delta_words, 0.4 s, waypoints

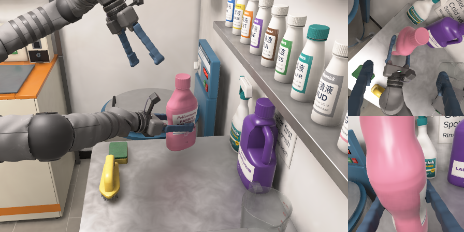R 39 596 979, 79 31 53, 56 0 -83, 58. L -80 364 956, 47 88 -3, 60 -35 -72, 124. Camera 1593, 1 50 86, 100 -1 0

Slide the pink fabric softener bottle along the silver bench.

R left 9 up 2 near 3 tipaway 0 close 10 L right 1 down 1 near 1 tipleft 1 close 10
